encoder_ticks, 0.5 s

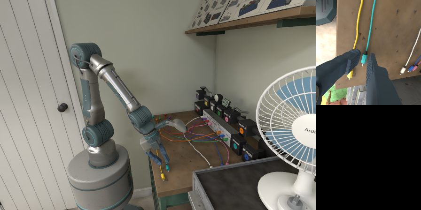R joints 39 -1 140 29 24 29, 361 -206 42, 37 -5 -93, 93 -5 37, 19. Torso joints 59. Base. Camera 268 -860 568, 11 93 -35, 99 -14 -7
2494,2037,3645,2375,2326,2384,19,59,0,0,2048

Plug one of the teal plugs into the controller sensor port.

2492,2075,3642,2427,2304,2301,16,59,0,0,2048
